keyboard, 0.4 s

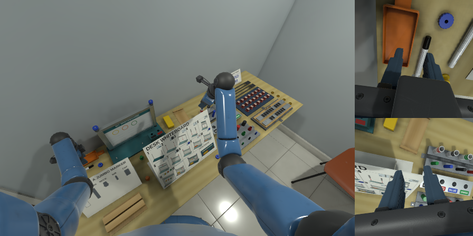R 135 569 553, -20 90 38, 52 -23 82, 33. L -550 844 360, 0 100 0, 59 0 -81, 36. Base. Head 0 52. Camera 918, 0 78 62, 100 0 0

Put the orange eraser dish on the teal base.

L> a1 f48 w3 x24
